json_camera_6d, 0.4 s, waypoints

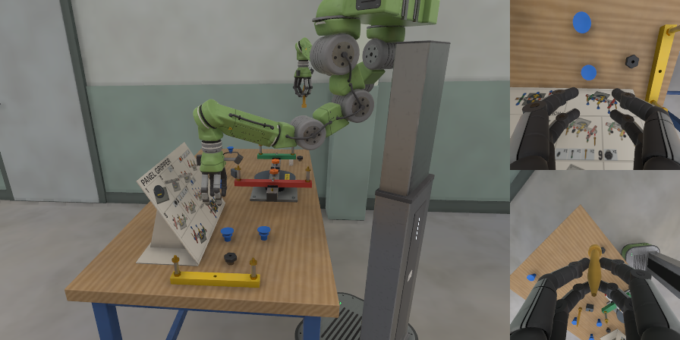R 266 -424 1802, 2 94 33, 71 22 -67, 11, tips 19 -13 147, 18 13 147, -18 6 144, -18 -6 144. L -123 83 997, 2 94 33, -11 33 -94, 48, tips 18 32 147, 18 -32 147, -18 -31 147, -18 32 147. Base. Camera 572, -2 -94 -33
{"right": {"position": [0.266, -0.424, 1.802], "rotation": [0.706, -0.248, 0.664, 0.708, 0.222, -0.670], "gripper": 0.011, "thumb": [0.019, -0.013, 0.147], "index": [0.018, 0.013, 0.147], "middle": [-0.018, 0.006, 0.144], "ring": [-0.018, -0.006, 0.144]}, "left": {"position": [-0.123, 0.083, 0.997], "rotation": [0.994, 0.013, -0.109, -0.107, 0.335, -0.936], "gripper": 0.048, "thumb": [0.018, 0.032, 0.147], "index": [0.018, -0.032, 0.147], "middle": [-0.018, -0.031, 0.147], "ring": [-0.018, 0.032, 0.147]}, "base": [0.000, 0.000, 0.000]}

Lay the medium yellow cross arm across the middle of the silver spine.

{"right": {"position": [0.266, -0.424, 1.802], "rotation": [0.706, -0.248, 0.664, 0.708, 0.222, -0.670], "gripper": 0.000, "thumb": [0.019, -0.004, 0.143], "index": [0.018, -0.001, 0.141], "middle": [-0.018, 0.000, 0.142], "ring": [-0.018, 0.001, 0.141]}, "left": {"position": [-0.113, 0.171, 0.875], "rotation": [0.995, 0.013, -0.098, -0.097, 0.324, -0.941], "gripper": 0.048, "thumb": [0.018, 0.031, 0.147], "index": [0.018, -0.032, 0.147], "middle": [-0.018, -0.031, 0.147], "ring": [-0.018, 0.031, 0.147]}, "base": [0.000, 0.000, 0.000]}
